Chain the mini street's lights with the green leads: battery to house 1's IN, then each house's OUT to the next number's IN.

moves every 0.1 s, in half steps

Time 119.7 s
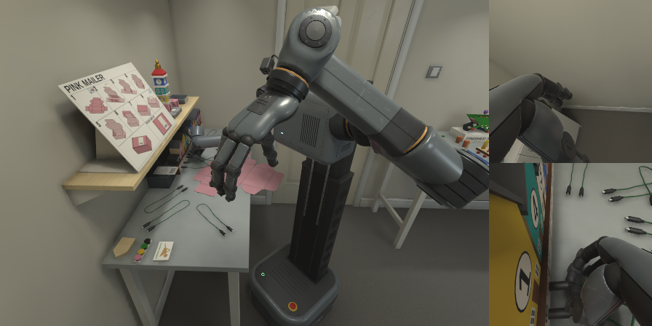C531 R419683576448585494540531586000t515543605i525556610m506545564r486543556e523631542 L503558336499600500579501561096t517513622i529394623m506393625r482393621e595564339

R500500500i498473477 L496502499
Rt505515491i498479484m500499502r500499502
Rt503501499i499493494m500498507r500499505
R499498497t502490502i500504499m500499507r500500507 L498500499
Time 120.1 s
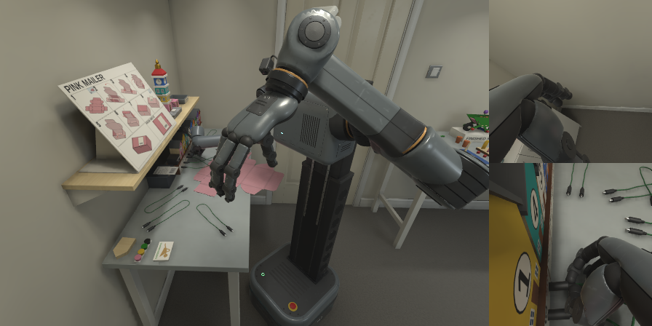C531 R419683577448585493539531587000t516541605i525556609m506543568r487542560e523631542 L502558336499600500579501561096t517513622i529394623m506393625r482393621e595564339

Rt502488503i500506500m500500506r500500507
Rt502489502i501506500m500500506r500499505
Rt501494501m500500504r500498504 L500500500
Rt500497501i500501500r500499502
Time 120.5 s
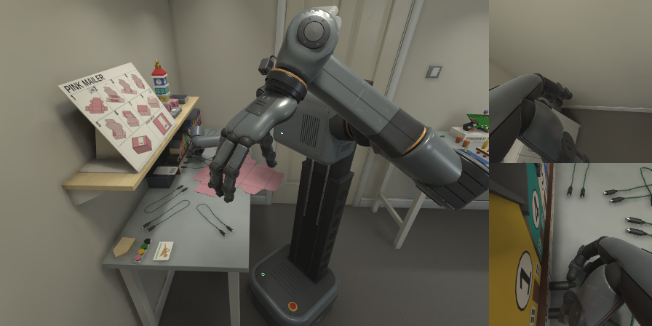C531 R419683576448585493539531587006t518530607i525562609m506543574r487540566e523631542 L502558336499600500579501561096t517513622i529394623m506393625r482393621e595564339

Ri500499500
R503496499
R503490497t499498500i500501500 L501500498
R510482497t499500500i500501500
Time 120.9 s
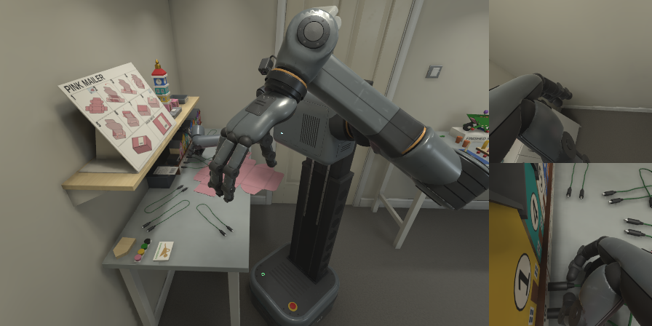C531 R420681576448585493539531587008t517529608i525562609m506544575r487540567e524631542 L502558336499600500579501561096t517513622i529394623m506393625r482393621e595564339

R517474500t499499500i500503500
R526468500t500499500e526494510 L502500501
R530468501t500498499i500503500e530494512
R526474500t500498500e525496508
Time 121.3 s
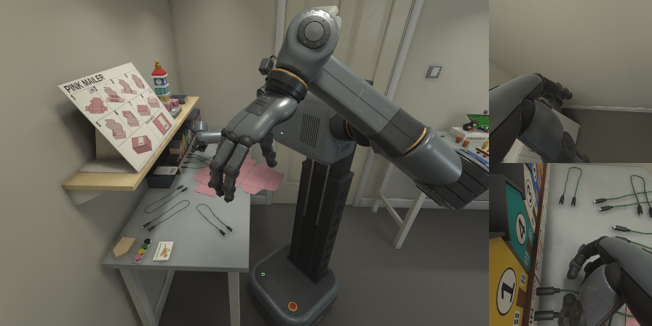C531 R425675576448585494539531587010t517528607i526565609m506544575r487540567e529630544 L502558336499600500580501561096t517513622i529394623m506393625r482393621e595564339

R517484500t500499500
R506492500
hold
hold
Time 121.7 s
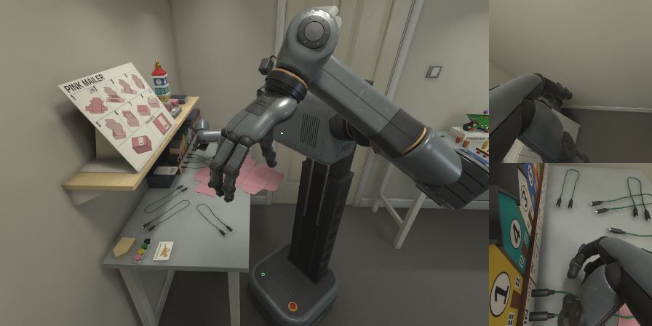C531 R427673576448585493539531587011t517527608i526566609m506544575r487540567e531630544 L502558336499600500580501561096t517513622i529394623m506393625r482393621e595564339

R500500500
R501500498
R504500491500496500500
R508500480502488501500
R513500462503478499500
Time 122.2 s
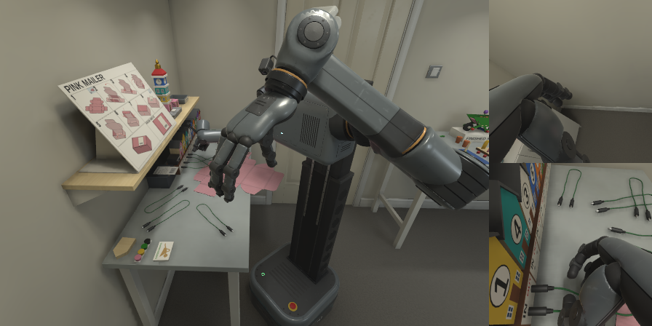C531 R427673574448585492535530588011t517527608i526566609m506544575r487540567e533630544 L502558336499600500579501561096t517513622i529394623m506393625r482393621e595564339

R519500447503470499500
R521500437503464499500e546490508
R522502434502462501500e548486510
R522502435502462501500e544484509
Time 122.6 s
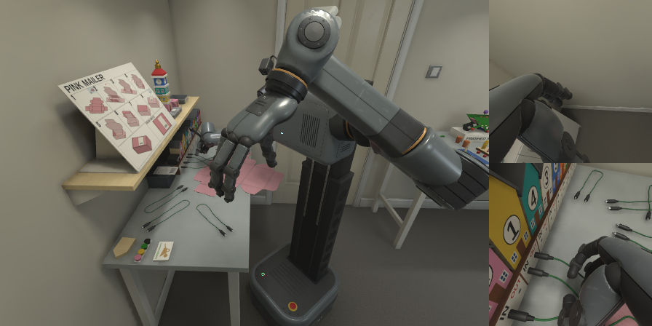C531 R432673561452586481513528595011t517527608i526566609m506544575r487540567e542628545 L502558336499600500579501561096t517513622i529394623m506393625r482393621e595564339

R522500435502462501500e539484509
R520500433503460499500e537484510
R520502433503460499500e533482509
R520502433502462501500e530480510
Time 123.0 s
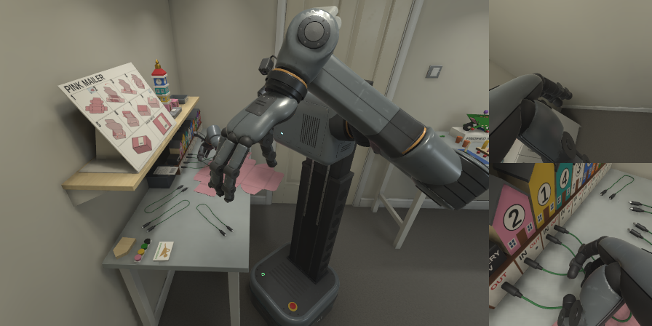C531 R436674546459586471485525596011t517527608i526566609m506544575r487540567e550624547 L502558336499600500580501561096t517513622i529394623m506393625r482393621e595564339

R522502434502462501500e527480513
R522500434502462501500e523480513
R520500435501462503500e518480514
R519502432501462503500e514480514
